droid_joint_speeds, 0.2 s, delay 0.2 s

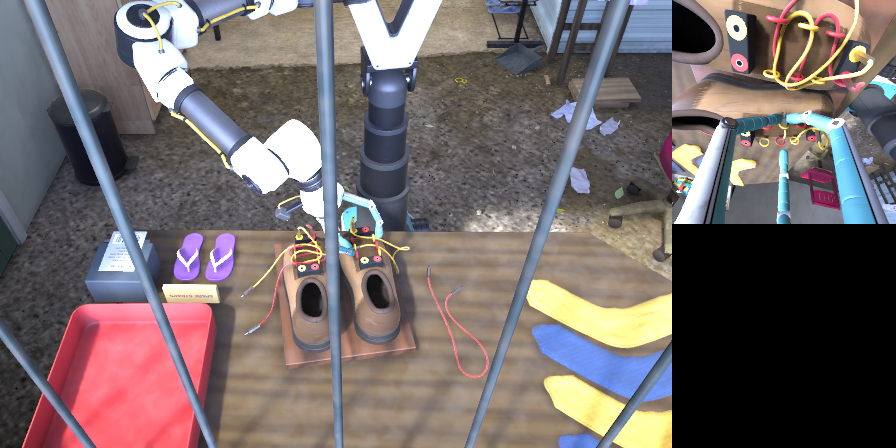R joints 97 60 -116 102 -75 55 53, 488 -176 909, 3 35 -94, -95 32 9, 39, tips 0 -8 200, 8 5 199, -52 30 200. Torso joints 396. Base. Camera 1298 -304 1835, -69 8 -72, 14 99 -2

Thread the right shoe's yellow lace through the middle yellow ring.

[0.01, 0.07, 0.01, 0.00, 0.00, 0.01, 0.02, 0.86, 0.000, 0.000, 0.000, 0.000, 0.000, 0.000, 0.000, 0.000, 0.000, 0.000, 0.000, 0.000, 0.00]
